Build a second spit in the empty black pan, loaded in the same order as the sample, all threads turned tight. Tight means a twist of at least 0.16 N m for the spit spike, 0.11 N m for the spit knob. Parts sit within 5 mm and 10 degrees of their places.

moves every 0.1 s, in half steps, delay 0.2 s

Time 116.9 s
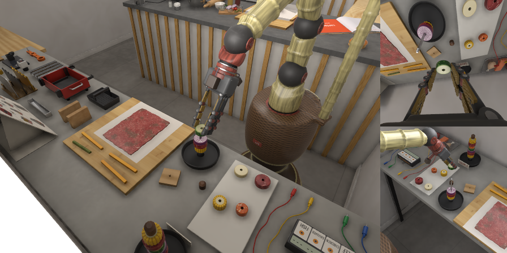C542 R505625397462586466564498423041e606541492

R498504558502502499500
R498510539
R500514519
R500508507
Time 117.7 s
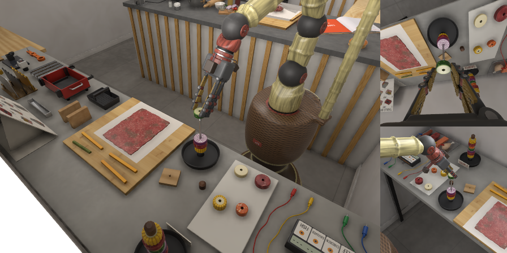C542 R505626412461586468562499422041e611540498

hold
hold
R499502503
R499508503
R501514502
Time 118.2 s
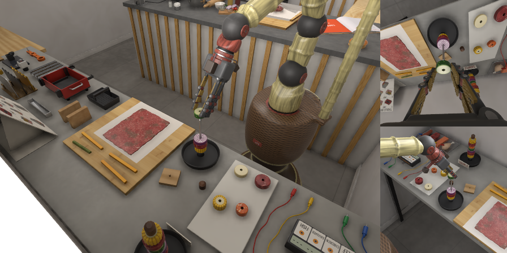C542 R505626412461586468562499422041e611540498

R501516502
R501518502
R499518503
R499524503
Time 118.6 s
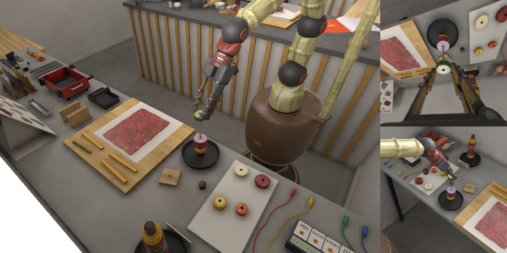C542 R505630412461587468562499422041e610541497

R500534504
R502550503
R501560502
R501560502
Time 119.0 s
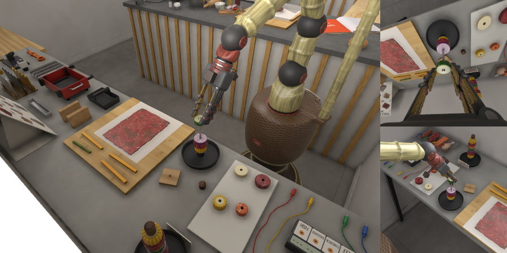C542 R505636412461587468562499422041e609541496

R502554503
R500542504
R500530504
R502520503
